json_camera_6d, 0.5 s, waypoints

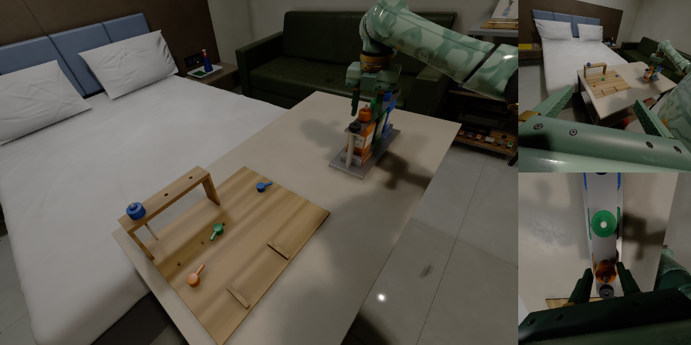R 284 -162 630, 11 74 67, 84 28 -46, 43. L -8 217 -111, -21 -33 92, 97 -21 15, 110. Base. Camera 509, -12 -73 -67
{"right": {"position": [0.284, -0.162, 0.630], "rotation": [0.524, -0.616, 0.589, 0.844, 0.282, -0.456], "gripper": 0.043}, "left": {"position": [-0.008, 0.217, -0.111], "rotation": [-0.147, -0.920, -0.363, 0.967, -0.211, 0.145], "gripper": 0.110}, "base": [0.000, 0.000, 0.000]}

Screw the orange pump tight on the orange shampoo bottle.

{"right": {"position": [0.284, -0.162, 0.631], "rotation": [-0.547, -0.513, 0.662, 0.829, -0.441, 0.344], "gripper": 0.043}, "left": {"position": [-0.008, 0.217, -0.111], "rotation": [-0.147, -0.920, -0.364, 0.967, -0.211, 0.145], "gripper": 0.110}, "base": [0.000, 0.000, 0.000]}
